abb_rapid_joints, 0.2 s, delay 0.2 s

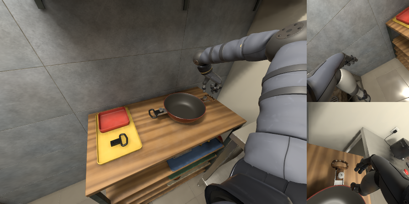R joints -39 133 9 77 103 -86 125, 475 -594 162, 0 0 -100, -53 -85 0, 33, tips 15 23 125, 23 71 125, 7 71 125, -10 40 66, -22 39 60. L joints -6 70 56 125 84 -107 19, 351 447 256, 0 0 -100, -100 0 0, 96, tips 15 12 123, 21 -106 124, 4 -106 125, -13 -107 122, -28 -104 102. Torso joints 665. Base. Head -27 39. Camera 127 -38 528, 69 -35 -63, -45 -89 0
T_ROB_R: MoveAbsJ [-39.5,133.4,8.7,76.5,102.6,-86.2,125.5], vmax, fine, tool0;
T_ROB_R: g_MoveTo 33.0;
T_ROB_R: Set_thumb [14.9,22.9,124.5];
T_ROB_R: Set_index [23.3,70.6,125.2];
T_ROB_R: Set_middle [6.5,71.1,125.1];
T_ROB_R: Set_ring [-9.8,40.0,66.2];
T_ROB_R: Set_little [-21.5,39.2,59.8];
T_ROB_L: MoveAbsJ [-5.8,69.9,55.6,125.4,84.1,-107.2,19.1], vmax, fine, tool0;
T_ROB_L: g_MoveTo 96.0;
T_ROB_L: Set_thumb [15.0,12.0,123.1];
T_ROB_L: Set_index [21.1,-105.7,124.2];
T_ROB_L: Set_middle [4.0,-106.2,125.3];
T_ROB_L: Set_ring [-12.6,-106.9,121.5];
T_ROB_L: Set_little [-28.2,-104.4,102.2];
Set_torso [665.2];
Set_base [0.0,0.0,0.0];
Set_head [-26.9,39.0];

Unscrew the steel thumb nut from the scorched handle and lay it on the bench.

T_ROB_R: MoveAbsJ [-54.7,135.7,13.2,61.1,109.0,-86.5,127.9], vmax, fine, tool0;
T_ROB_R: g_MoveTo 33.3;
T_ROB_R: Set_thumb [14.8,23.3,124.6];
T_ROB_R: Set_index [23.3,70.8,125.2];
T_ROB_R: Set_middle [6.5,70.4,125.4];
T_ROB_R: Set_little [-21.3,39.2,59.9];
T_ROB_L: MoveAbsJ [-5.7,69.8,55.8,125.3,84.2,-107.4,19.0], vmax, fine, tool0;
Set_base [0.1,0.0,0.0];
